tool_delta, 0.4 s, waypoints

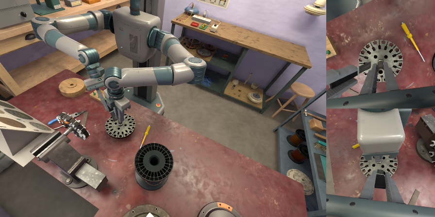R -200 624 522, 34 85 -39, -81 6 -58, 25. L -143 646 471, 0 100 0, 74 0 -67, 18. Base. Camera 747, 10 75 65, 99 -13 0

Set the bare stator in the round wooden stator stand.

R496484500492500514491 L499499500500500390482 B500500500
